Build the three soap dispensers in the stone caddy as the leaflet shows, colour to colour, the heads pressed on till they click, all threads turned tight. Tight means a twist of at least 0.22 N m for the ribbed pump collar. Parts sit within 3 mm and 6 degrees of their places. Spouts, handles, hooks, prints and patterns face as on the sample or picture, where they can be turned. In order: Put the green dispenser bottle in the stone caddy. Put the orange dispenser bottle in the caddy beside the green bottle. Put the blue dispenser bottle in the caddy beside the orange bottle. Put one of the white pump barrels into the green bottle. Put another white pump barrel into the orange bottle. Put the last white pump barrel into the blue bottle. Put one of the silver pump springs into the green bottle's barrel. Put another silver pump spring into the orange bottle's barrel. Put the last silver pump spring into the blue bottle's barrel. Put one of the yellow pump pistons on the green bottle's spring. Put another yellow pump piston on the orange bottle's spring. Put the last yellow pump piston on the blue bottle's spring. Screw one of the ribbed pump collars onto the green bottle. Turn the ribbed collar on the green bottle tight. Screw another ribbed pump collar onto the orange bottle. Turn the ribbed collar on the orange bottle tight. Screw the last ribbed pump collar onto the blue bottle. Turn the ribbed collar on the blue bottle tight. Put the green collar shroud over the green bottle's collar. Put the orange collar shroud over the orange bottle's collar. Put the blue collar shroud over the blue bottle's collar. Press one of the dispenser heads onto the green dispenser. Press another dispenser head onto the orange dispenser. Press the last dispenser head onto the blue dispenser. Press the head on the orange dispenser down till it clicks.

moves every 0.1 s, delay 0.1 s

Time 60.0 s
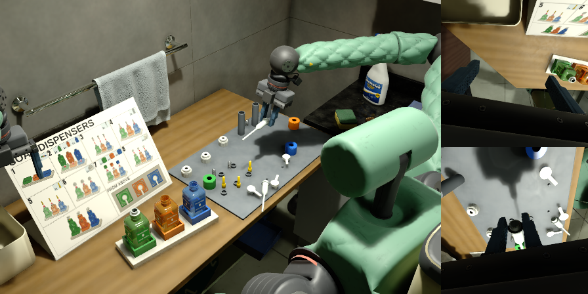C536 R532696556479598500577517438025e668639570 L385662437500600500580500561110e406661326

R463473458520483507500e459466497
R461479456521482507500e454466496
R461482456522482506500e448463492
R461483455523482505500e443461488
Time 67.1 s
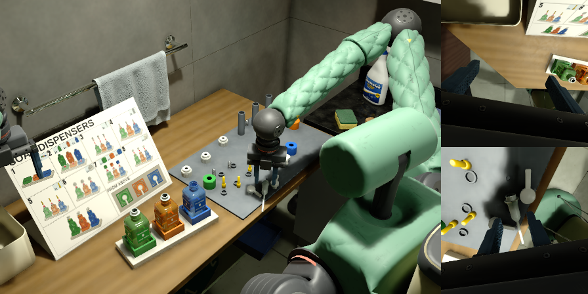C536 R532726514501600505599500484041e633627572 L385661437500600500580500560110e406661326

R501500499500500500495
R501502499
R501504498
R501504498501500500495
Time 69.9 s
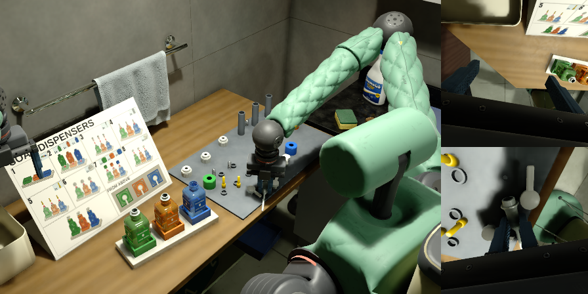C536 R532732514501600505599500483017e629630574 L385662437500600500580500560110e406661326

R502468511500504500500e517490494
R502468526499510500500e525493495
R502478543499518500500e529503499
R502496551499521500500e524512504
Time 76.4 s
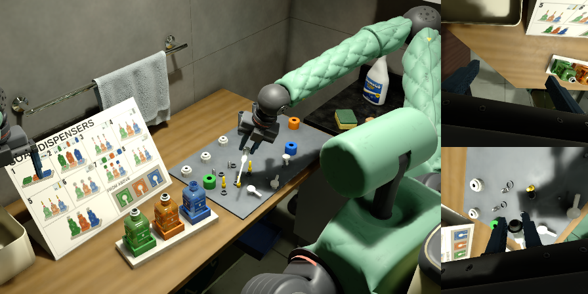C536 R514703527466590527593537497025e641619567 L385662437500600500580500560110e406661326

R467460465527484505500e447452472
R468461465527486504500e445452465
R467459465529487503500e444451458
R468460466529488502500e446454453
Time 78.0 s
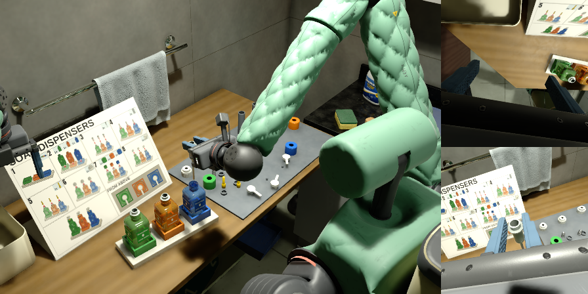C536 R478670489441530575579500562025e586574511 L385661437500600500580500560110e406661326

hold
hold
R502499501
hold
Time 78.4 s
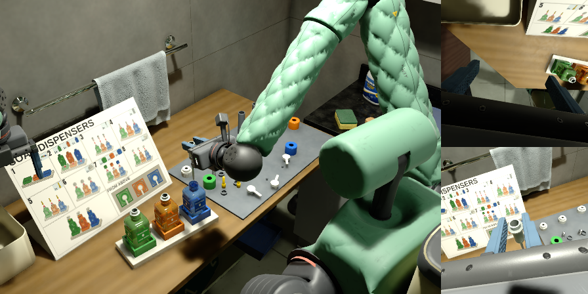C536 R478670490441530575579500562025e586574511 L385662437500600500580500561110e406661326

hold
hold
R502505500
R502514500
R502522500
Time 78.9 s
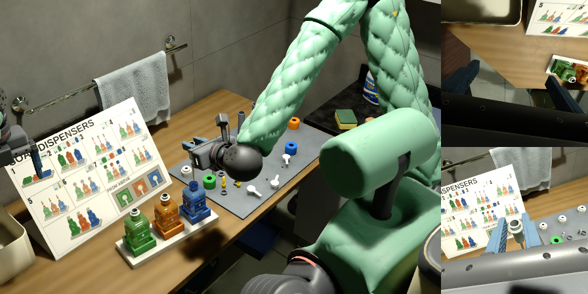C536 R478672490441530575579500562025e584575511 L385661437500600500580500561110e406661326

R501527499
R502530500e469512498
R502530500
R502528499
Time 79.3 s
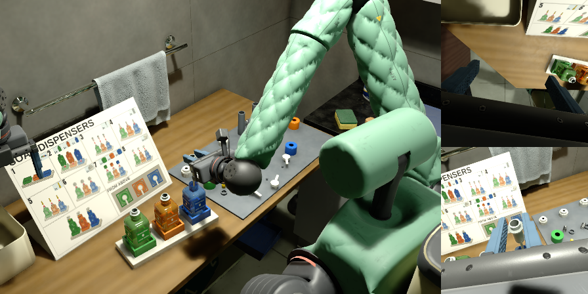C536 R478684490441529575579500562025e573579511 L385662437500600500580500560110e406661326

R502525500
R502521500
R501516500
R502515500
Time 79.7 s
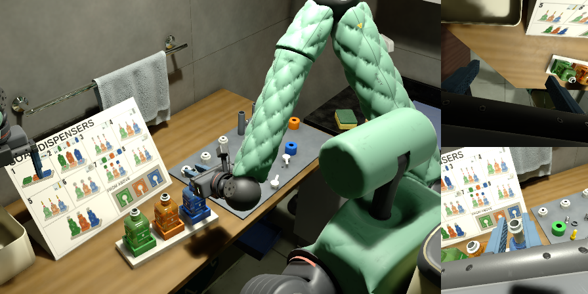C536 R478694490441529575578500562025e564584511 L385662437500600500580500560110e406661326

R502514499
R501511499
R501508500
R502504500
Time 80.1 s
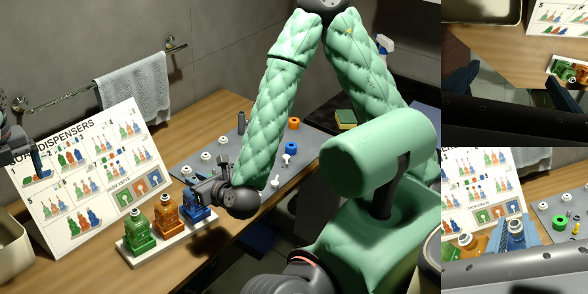C536 R478701490441530575579500562025e559587512 L385662437500600500580500560110e406661326

hold
hold
hold
R501499500500500500515
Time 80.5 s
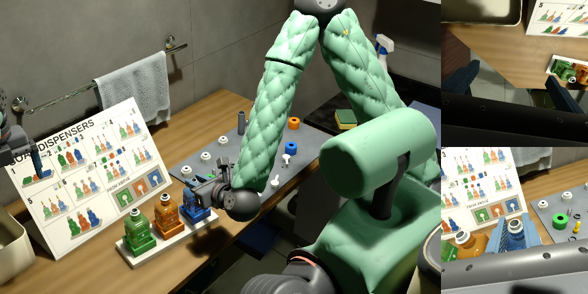C536 R478701490441529575579500562025e559587512 L385662437500600500580500560110e406661326

Re496501496
hold
hold
R502497500
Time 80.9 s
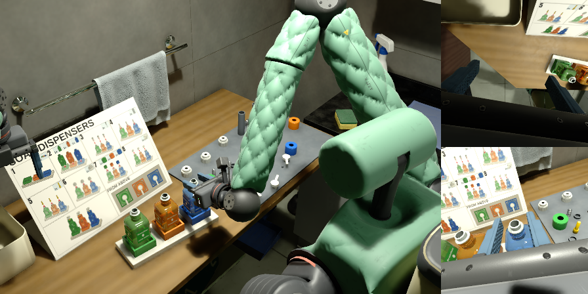C536 R478701490441529575578500562040e559586510 L385662437500600500580500560110e406661326

R502492500
R502485502499500499500
R507480513494500495500
R513481527487500490500e557494539
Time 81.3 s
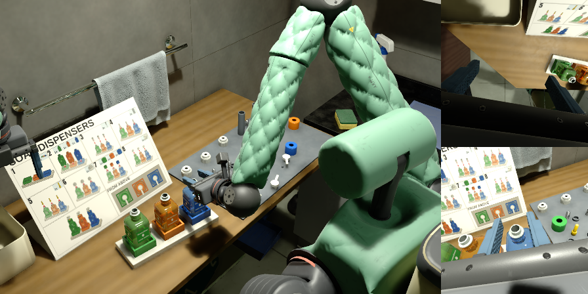C536 R479696492442534574579499562040e568584514 L385662437500600500580500560110e406661326

R519495539481500485500e565500547
R522510544478500483500e561513554
R523521547475500481500e556527560
R524527548474500480500
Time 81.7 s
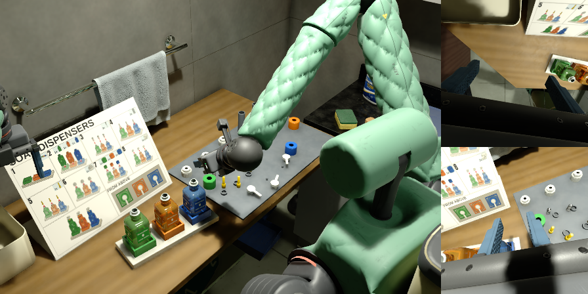C536 R487699510455568557579500562040e597588537 L385661437500600500580500561110e406661326

R525528548475500480500
R526528548474500479500
R525526546475500480500
R525526544476500480500
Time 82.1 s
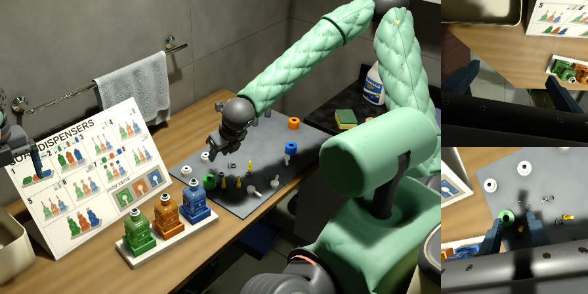C536 R498712531480595525579500562040e616607559 L385662437500600500580500561110e406661326

R522525537479500483500e511544531
R517523528484500487500e503535522
R511518517490500492500e497525515
R506513507
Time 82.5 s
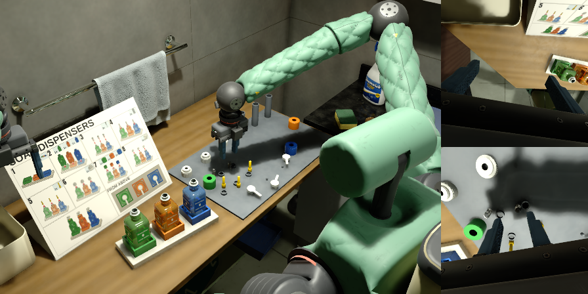C536 R505722544499600500579500562040e621622569 L385662438500600500580500561110e406662326

R503507502500500499500
hold
hold
R501505499500500500495
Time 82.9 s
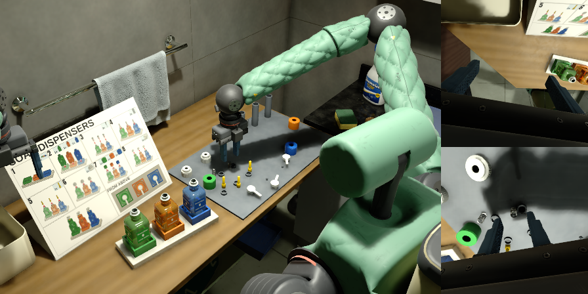C536 R505725545500600500579500562040e621623570 L385662437500600500580500560110e406661326

R500510499
R500511499
R501509500500500501497
R502507500
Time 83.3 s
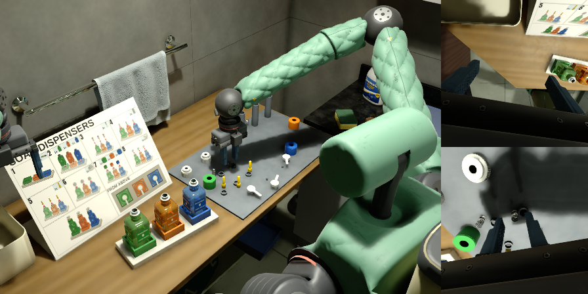C536 R505729544500600500579500562032e619625571 L385662437500600500580500560110e406661326

R502505500
hold
hold
hold
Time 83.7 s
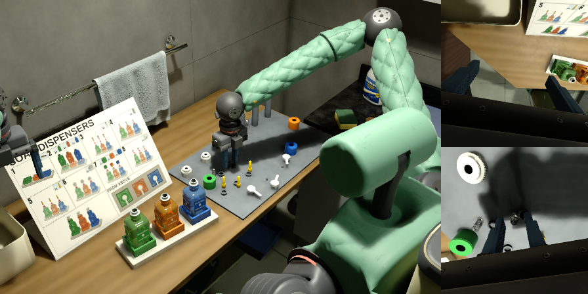C536 R505731544500600500579500562032e619626572 L385662437500600500580500561110e406661326

R501499500
R501499500500500500497
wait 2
R501499499500500500497
hold
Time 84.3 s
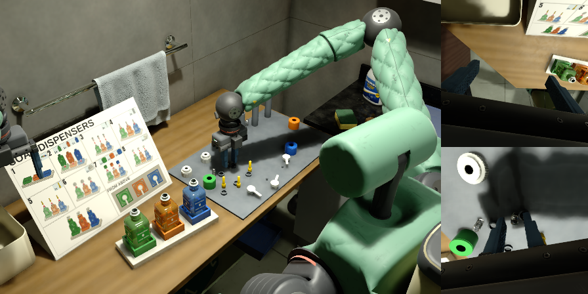C536 R505731544500600500579500562026e619626572 L385662437500600500580500560110e406661326

R501499500500500500497
hold
R501498500500500500497
Re494499499
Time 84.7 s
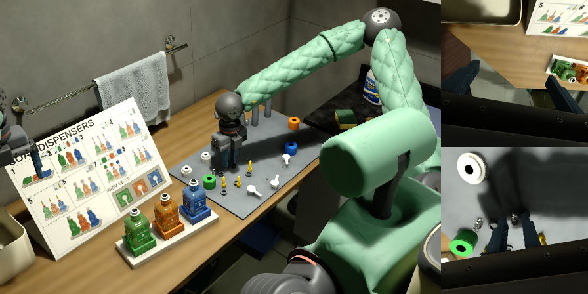C536 R505731544500600500579500562020e618626572 L385662437500600500580500561110e406661326

R501499500500500500497
hold
R502499499500500500497
hold
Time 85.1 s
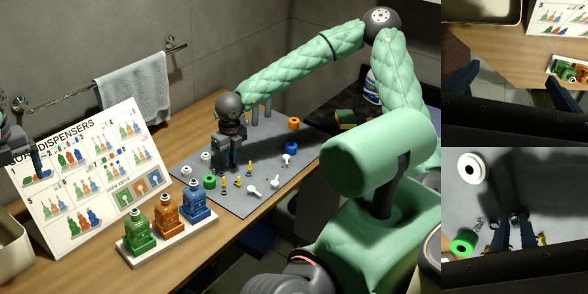C536 R505731544500600500579500562014e618625571 L385662437500600500580500560110e406661326

R501498500500500501497
R501499500
R502499500500500500497
hold
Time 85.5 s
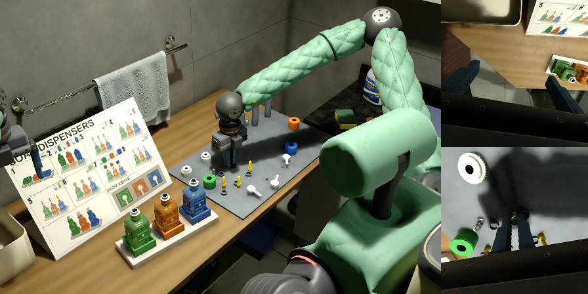C536 R505731544500600500579500562011e618625571 L385662437500600500580500560110e406661326

hold
R501498499
R501492499
R499483497
R493472489
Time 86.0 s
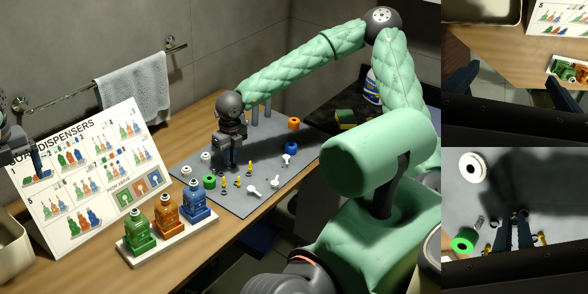C536 R505728544500600500579500562011e619624571 L385662437500600500580500560110e406661326

R486465478e482483489
R476464465e469479485
R469469456e458481483
R467474452e453484482
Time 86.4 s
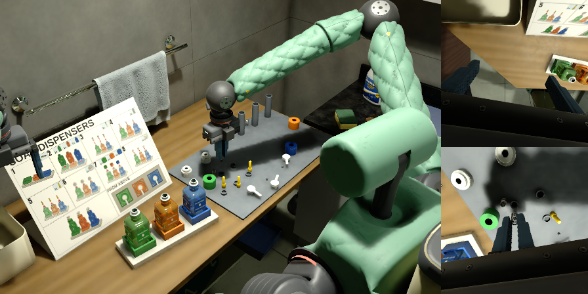C536 R495714530500600500579500562011e609615564 L385662437500600500580500561110e406662326

R467477451e452485480
R467478452e452487479
R466478450e451489477
R466478451e452490475
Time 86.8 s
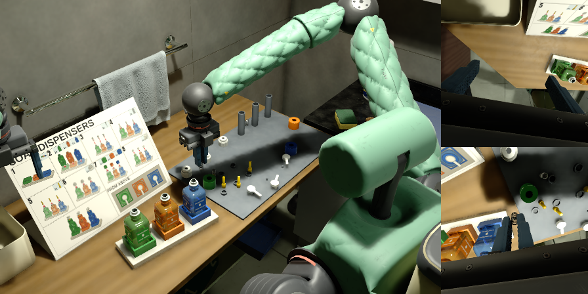C536 R479705509500600500579500562011e590608555 L385662437500600500580500560110e406661326

R466477450e452491473
R465477450e453493472
R466478450e454495470
R466478451e455496468
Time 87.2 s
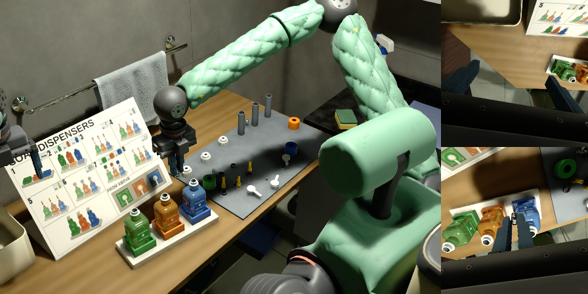C536 R464696488500600500579500562011e572602542 L385662437500600500580500560110e406661326

R466478451e455497467
R467479451e456499466
R468482453e458501466
R474494461e462506471
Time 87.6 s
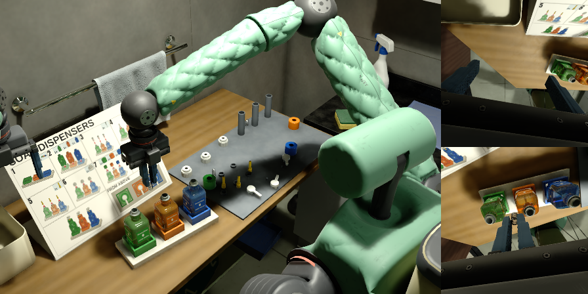C536 R449687467500600500579500562011e556600527 L385662437500600500580500560110e406661326

R481506472e468510479
R490512485e477511490
R498511495
R502505500
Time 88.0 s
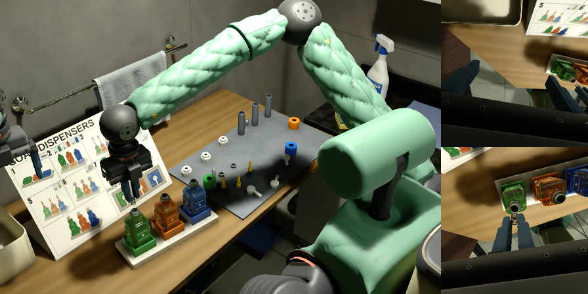C536 R443692459500600500579500562011e549601522 L385662438500600500580500560110e406661326

hold
hold
R501499499
hold
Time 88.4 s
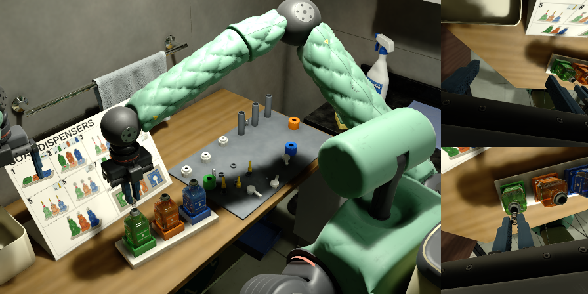C536 R443692459500600500579500562011e548602522 L385662437500600500580500561110e406661326

hold
R502500501
R502502501
R501504501
